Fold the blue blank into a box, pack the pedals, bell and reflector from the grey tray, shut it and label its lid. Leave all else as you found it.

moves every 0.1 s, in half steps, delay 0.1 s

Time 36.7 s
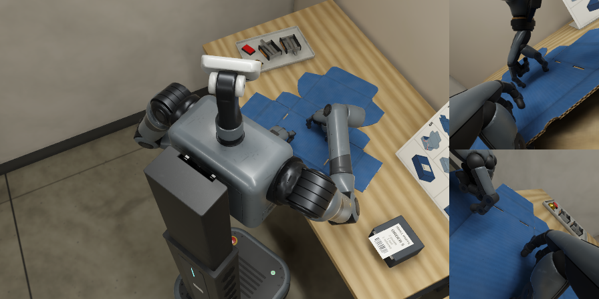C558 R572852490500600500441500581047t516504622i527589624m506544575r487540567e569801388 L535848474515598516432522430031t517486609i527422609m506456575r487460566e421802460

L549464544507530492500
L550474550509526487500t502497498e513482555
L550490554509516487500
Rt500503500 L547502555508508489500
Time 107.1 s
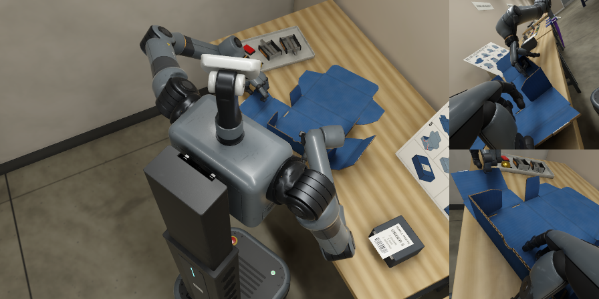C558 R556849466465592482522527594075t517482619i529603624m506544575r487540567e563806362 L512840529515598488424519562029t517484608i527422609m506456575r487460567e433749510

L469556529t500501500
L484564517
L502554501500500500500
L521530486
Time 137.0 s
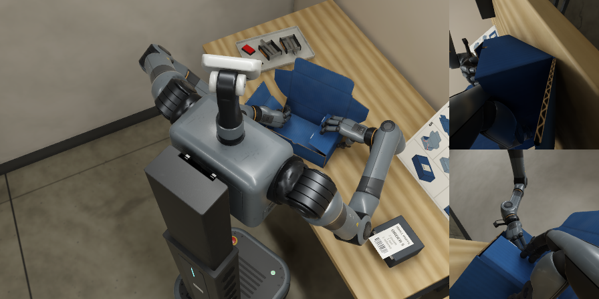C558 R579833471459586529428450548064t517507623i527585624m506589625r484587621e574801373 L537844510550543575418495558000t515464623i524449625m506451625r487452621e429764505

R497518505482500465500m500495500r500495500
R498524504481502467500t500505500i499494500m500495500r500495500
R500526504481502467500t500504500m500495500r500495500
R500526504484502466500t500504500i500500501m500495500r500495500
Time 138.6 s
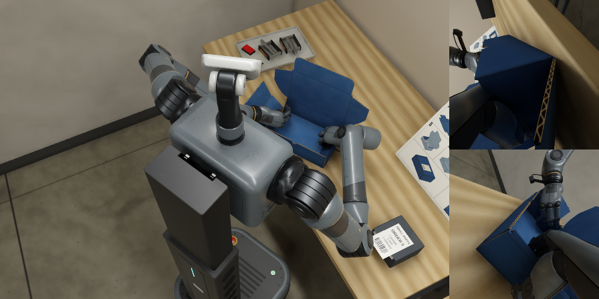C558 R582846469517595525417500556041t517524623i527582624m506581625r485574621e574801362 L537844510550543575418495558000t515464623i524449625m506451625r487452621e429764505

R507504499t500503500r500499500
R507502499t500503500r500499500
hold
R504502500t500503500r500499500
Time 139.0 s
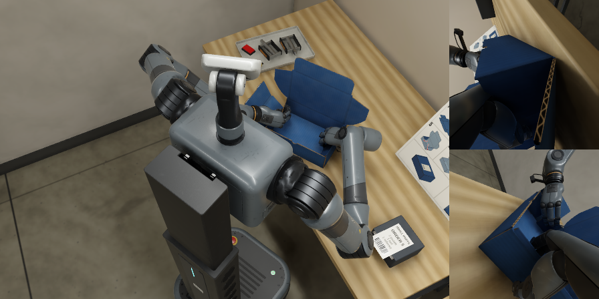C558 R583846469517595525417500556038t517527623i527582624m506581625r485575621e574801361 L537844510550543575418495558000t515464623i524449625m506451625r487452621e429764505

Ri500499500
hold
Rt500502500
Rt500502500i500499500
hold
Rt500502500
hold
Rt500502500
Rt500502500
hold
Rt500502500
hold
Rt499502500
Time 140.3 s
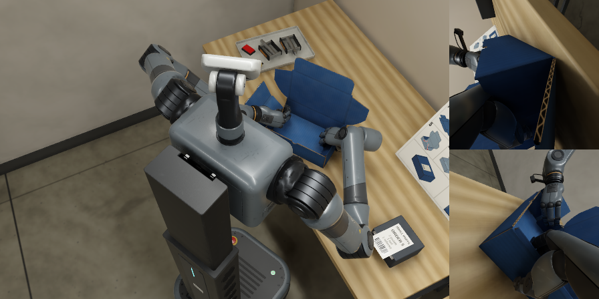C558 R583846469517595525417500556031t517535623i527583624m506581625r485576622e574801361 L537844510550543575418495558000t515464623i524449625m506451625r487452621e429764505

hold
Rt500502500
Rt500502500
Rt500502500
Rt500502500
Rt500502499i500497500m500498500r500500499 Lt506475490i499515493m500510494
Rt502516493i499488499m500494499
Rt504529485i498480498m500489498r500497499
Rt505533481i498477496m500488497r500494499
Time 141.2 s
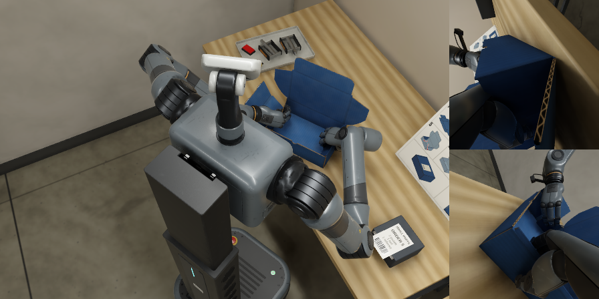C558 R583846469517595525417500556026t517539623i527582624m506580625r485576621e574801361 L537844510550543575418495558000t515464623i524449625m506451625r487452621e429764505

Rt505530483m500489497r501493499
R495498504502500501500t506528485i499481496m500490497r501493499
R494498506t507525487r500493499
Rr500494499
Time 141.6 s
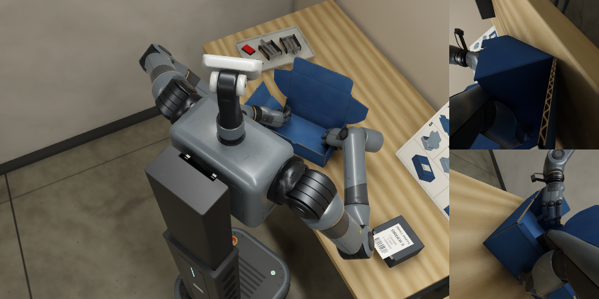C558 R584847468517595525417500557013t515546620i526575624m506575624r485573621e574800361 L537844510550543575419495558000t515464623i524449625m506451625r487453621e429764505

R493500505509500496500r500496499 L498512504
R493502505517500489500r500498500
R493504505524500486500
R493504505524500486500 L499510502
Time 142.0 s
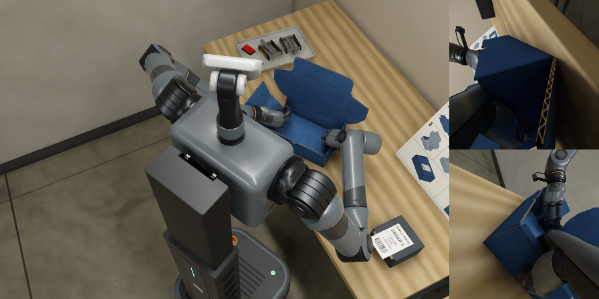C558 R584847468521593530417501556013t516545620i526575624m506574624r485573621e573801358 L537844510550543575418495558000t515464623i524449625m506451625r487453621e429764505

R493506505524500486500
R493506505526500485500t507527486i499483496m500492498r500493498
R491508504526500485500r500494499
R491508504524500486500r500496499
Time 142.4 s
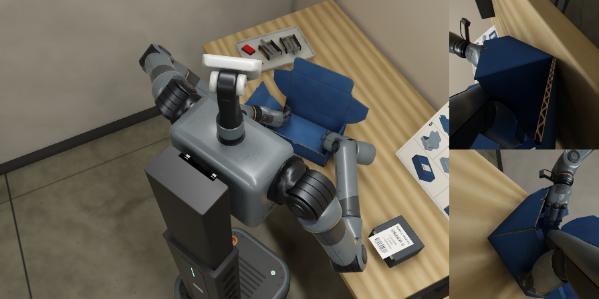C558 R584848469531583546418500557011t515545620i526573624m506573623r485571621e568802351 L537844510550543575418494557000t515464624i524449625m506451625r487453621e429764505

R493510505521500486500t508528484r500499500
R493514505517500489500r500501500
R494518503511500492500i499487497m500496499
R494522503t504530483i499487497m500496499r500502500 Lt504474489m500509494r500502499
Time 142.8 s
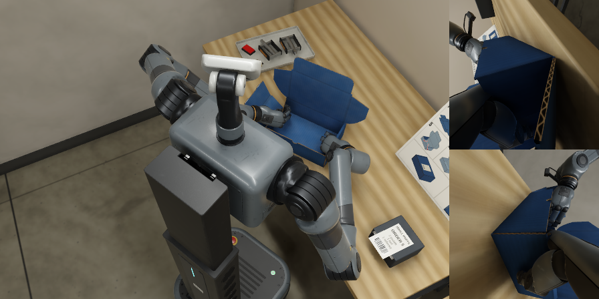C558 R584847469539574555418500557009t518545621i526570624m506570623r485570620e564803347 L537844510550543575418494557000t515464624i524449625m506451625r487453621e429764505

Rr500501500
R493522505509496496500r500499500
Rr500497500
hold
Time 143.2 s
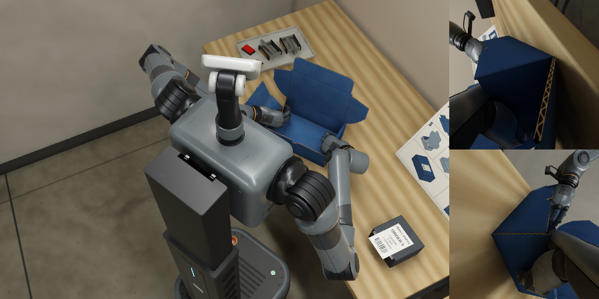C558 R584847469540574554419501559006t517546621i525568623m506569623r485571620e563803347 L537844510550543575418494557000t515464623i524449625m506451624r487453621e429764505

Rt505528484i499490497r500501500
R493522505t505527485i499491497m500498499r500503500
Rt504526486i499492497
R493526505t504525487r500501500
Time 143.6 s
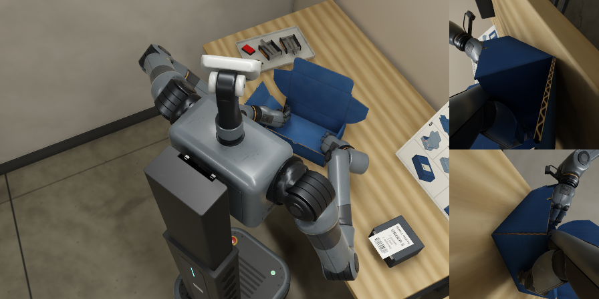C558 R584848469540574554419501559006t517546621i525567623m506569623r485571621e563803347 L537844510550543575418495557000t515464623i524449625m506451624r487453621e429764505

R493530505t504524487i500493498m500499500r500497500
R493536505
R493540505r500498500
Rt504523488r500503500
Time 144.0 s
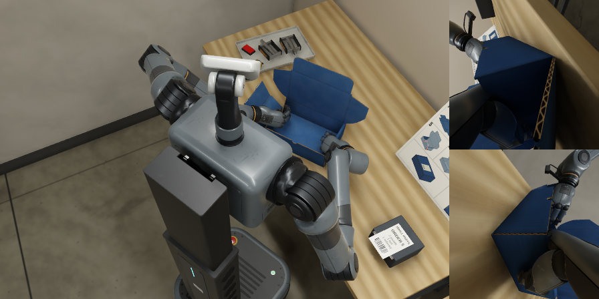C558 R584848469540574554419501559005t517546621i525566623m506568623r485570621e563803347 L537844510550543575418495557000t515464623i524449625m506451624r487453621e429764505

hold
Ri500495499
Rr500497500
R493536505
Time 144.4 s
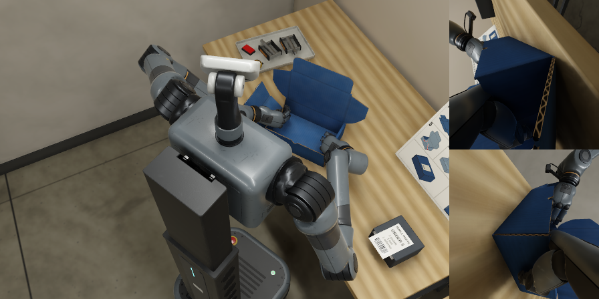C558 R584848469540574554420501560005t516546621i525566623m506568623r485572621e562803347 L537844510550543575418495557000t515464623i524449625m506451624r487453621e429764505

Rt505521489i500496499
R494538503t504517492i500498499m500501500r500503500
Rt504515494i500500499m500502501
R496540503t504513494i500501500m500503500
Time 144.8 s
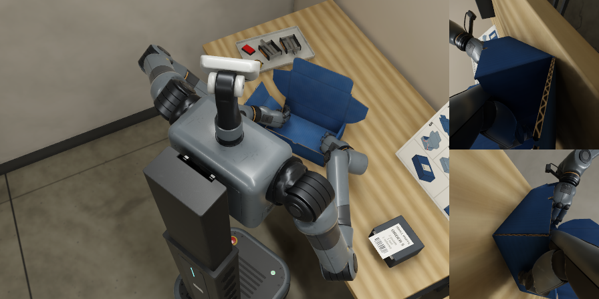C558 R584848469541574554420501560006t515545621i525566623m506569623r485571621e562804347 L537844510550543575418495557000t515464623i524449625m506451624r487453621e429764505

R497542501t503512495i500502500r500499500
R498542499t503511496i500502501m500502500
R498544499t503511496
Rt503510496
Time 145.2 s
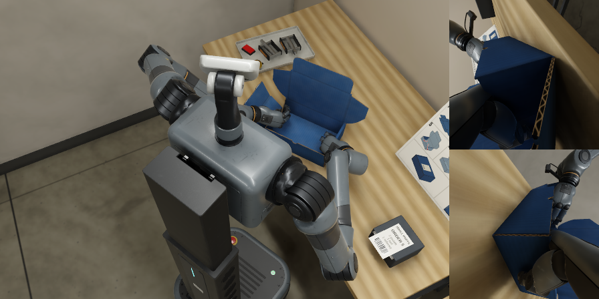C558 R584848469540574554420500559009t515544621i526569623m506572623r485571621e563803347 L537844510550543575418495557000t515464623i524449625m506451624r487453621e429764505

R499542497i500501500r500501500
Rt503510496
hold
hold
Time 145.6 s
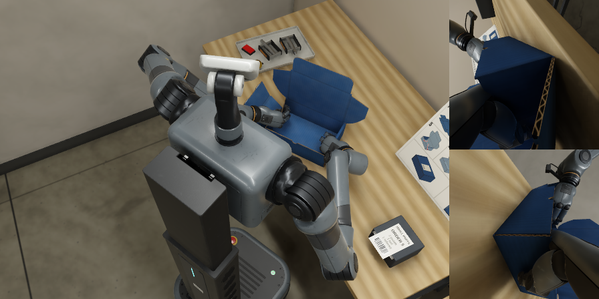C558 R584849469540574554420500559010t515544621i526570623m506572623r485572621e563803347 L537844510550543575418495557000t515464623i524449625m506451624r487453621e429764505

Rr500499500
R505504503500500500500 L505504503499500502500
hold
Rt503510497i500499500m500499500r500498500
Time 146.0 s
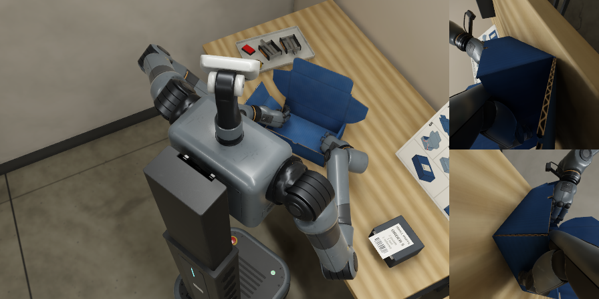C558 R585848469540577550421501561008t516546621i526570623m506572623r485571621e563804348 L537844510549545575418494557000t515464623i524449625m506451624r487453621e429764505

hold
hold
Rt502510496i500498500m500499500 L502504501
R496516500505494498500
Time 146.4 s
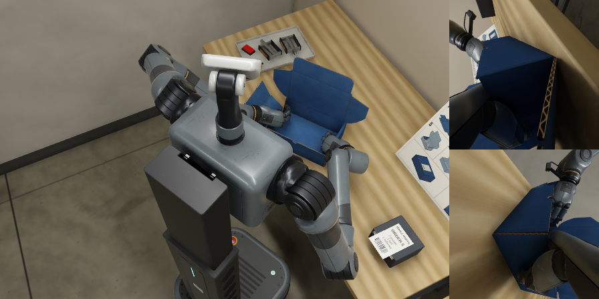C558 R585848469541575552420501560008t517546621i526570624m506571623r485571621e563804347 L537844510549544575418495557000t515464623i524449625m506451624r487453621e429764505

R491536500512490495500m500499500
R490546497515488494500m500499500 L502504501
R491548495i500499500r500498500
R494550494507492495500
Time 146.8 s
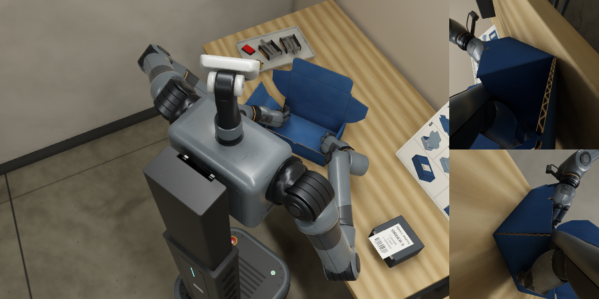C558 R584848470540572557419499558009t517544622i525568624m506570623r485569621e564802347 L536844510549544575418495557000t515464623i524449625m506451624r487453621e429764505

hold
hold
Rr500501500
R505504503500500500500 L505504503500500500500
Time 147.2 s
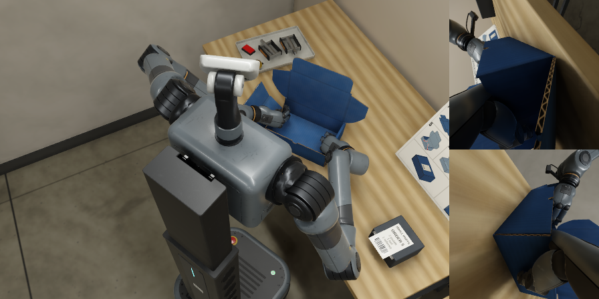C558 R584848470539573555419499558008t516544622i525567624m506570623r486568621e564803347 L536844510549544575418495557000t515464623i524449625m506451624r487453621e429764505

hold
Ri500499499m500499500r500498500
Rt502510497i500498499r500497499
hold
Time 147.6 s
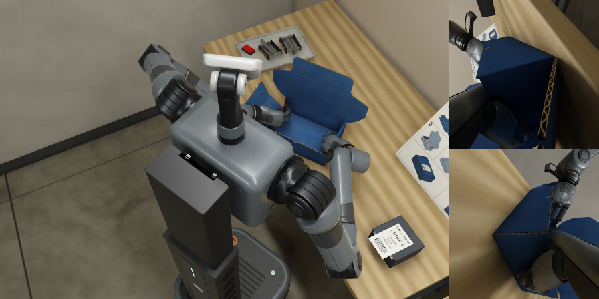C558 R585848470539575553419500559007t516546621i525568623m506570623r485570621e565803348 L537844511549544575418495556000t515464623i524449625m506451624r487453621e429764505

Rr500497499
R497512501t501511496
R493528496510494494500
R489544494515492490500 Li499516492r500501500
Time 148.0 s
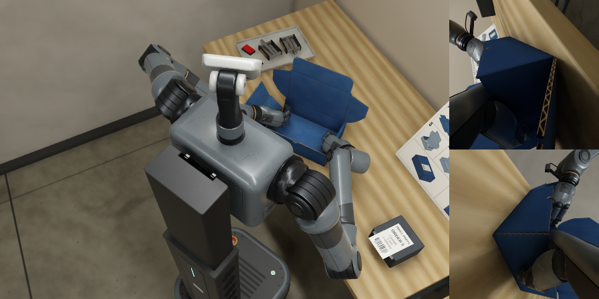C558 R585848470539574554419500559006t516546622i525568623m506570623r485569621e564803347 L537844510549544575418495556000t515464623i524449625m506451624r487453621e429764505

R490548493511492492500t502512495i500499500
L505504503
hold
hold
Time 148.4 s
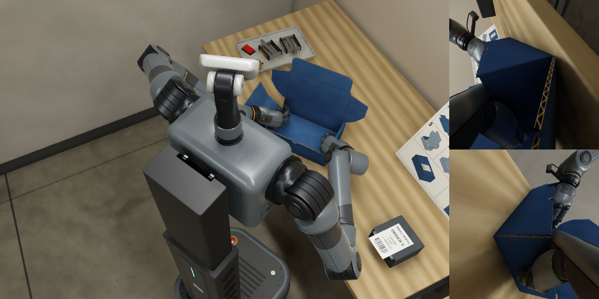C558 R584848470539573556418500558007t515544623i525567623m506569623r486568620e565802347 L536844510549544575418495556000t515464623i524448625m506451624r487453621e429764505

hold
R494534503511488492500 L507502504t502482493i499512495m500506496
R491524513511484492500 L507500504t501495499i500503499m500502499r500501500
R491522513513486493500 Lt500501500i500499500m500499500r500499500
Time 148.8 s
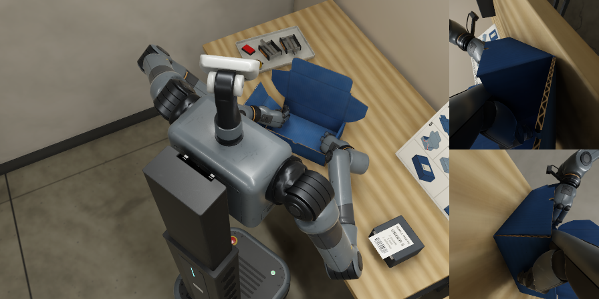C558 R584848470538573556417500556008t515543623i525567623m506569623r486567620e565802347 L536844510549544575418495556000t515464623i524448625m506451624r487453621e429764505

L504494505496500503500t500501500i500499500m500498500r500498500
L495482502487498507500t500501500i500499500m500498500r500497500
L491476500482496508500t499501500i500498500m500497500r500496500
Lt499505499i501491500m500492500r499492500
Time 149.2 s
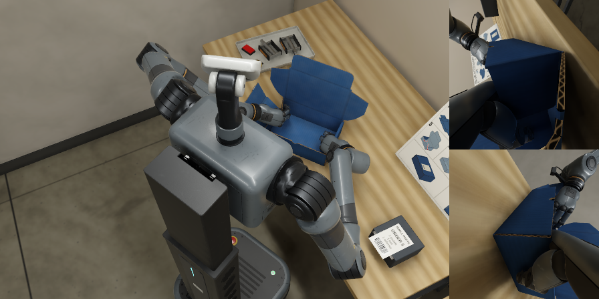C558 R584848471537572559416500554007t517544623i525567623m506569623r486567620e567801348 L535841509546550573417495556003t516467624i524446625m506449624r487451621e427762505

R495524504 L501496503t500511499i501486499m500485500r499485501
R496524503507496495500 Lt501517499i502481499r498482501
R499524502t502514495i500498500m500499500r500499500 L503504504t501523498i502482499m500485500r498482500
L505504503t501526498i502483500m500481500r498482499
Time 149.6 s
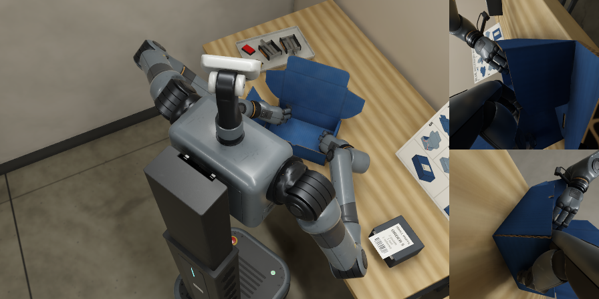C558 R583848472536572560415500552007t517545622i525567623m506569623r485569621e568801348 L535840509545552572417496555031t516480623i526430624m506435624r486434622e426759505

Lt500518499i501484500m500479500r498480499
Lt500508501m500482500r498483499
R503502504500500500500 Lt500499502
Lt500496501
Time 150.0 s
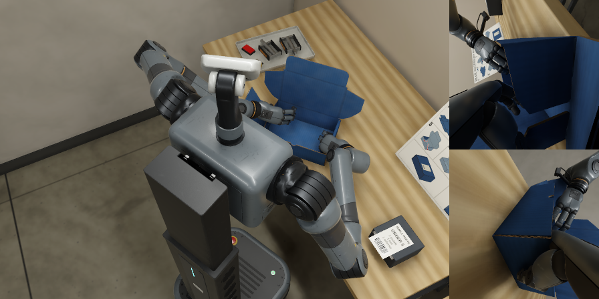C558 R583848472536572559415500552006t517546623i525567624m506569624r485570621e568801348 L535840509545552572417496555072t517501623i527412624m506413625r484412621e426759505

Rt502513495m500497500 Li500499500r500499500
Ri500496499
Rm500497499
hold
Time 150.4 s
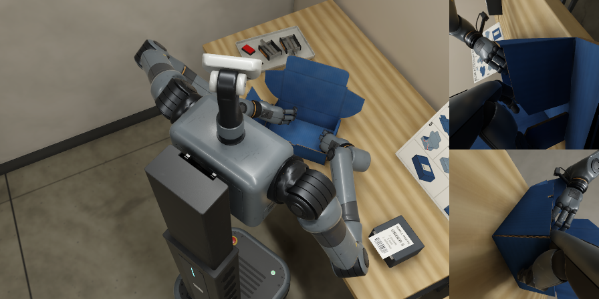C558 R583848472536572559415500552006t517546623i525568624m506570624r485571621e569801348 L535840510545553572417496555070t517497623i527411624m506410624r484410621e426759505

R499512497 L498500499
R501520494506502497500 L496494495498500499500
R499522493 L489482492489498503500
Ri500497499 L483470489476494510500
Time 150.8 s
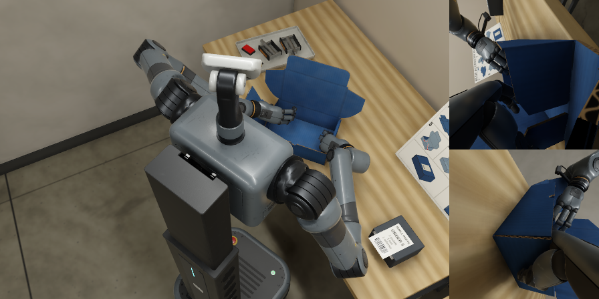C558 R583848472537571560415500553006t516546623i525567624m506570624r485571621e568801348 L534839509545554571416497555070t517497623i527411624m506410624r484410621e425759505

L482464490470492513500
R501522494 L481460492467494514500
L481456497467494511500
Rr500498499 L482450504465492506500
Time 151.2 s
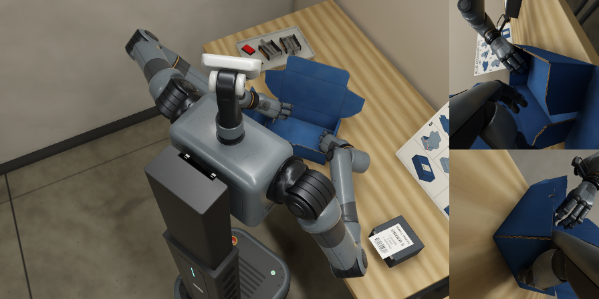C558 R583848472537572559415499553006t516547623i525568623m506570624r485571621e568801348 L529831506536572560414501551070t517497623i527411624m506410624r484410621e422749506

L485448510463492501500
Rt503513495 L486448513464494499500
Rr500498500 L485448515464494499500
Rr500499500 L484448517464494499500
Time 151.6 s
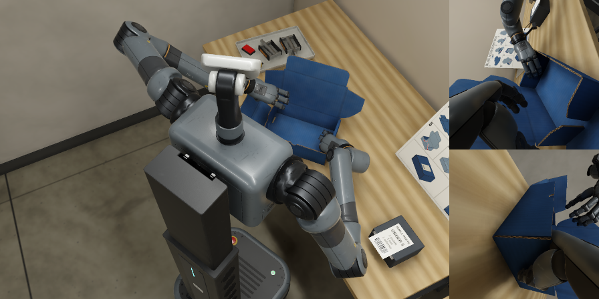C558 R583848472537572559415499553006t516547623i525568623m506570624r485572621e568801348 L525820508532586540411512544070t517497623i527411624m506410624r484410621e415738503

L485448515464494499500
Rr500498500 L487450516465494497500
L492464511474496497500
L499486506
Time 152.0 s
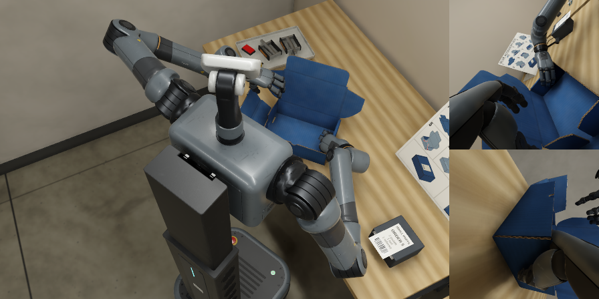C558 R583848472537572559415499553006t516547623i525568623m506570624r485572621e568801348 L521810510532593519410524535070t517497623i527411624m506410624r484410621e409732499

L503498504
hold
L502502501
L485502503495496497500
L457504508488490493500
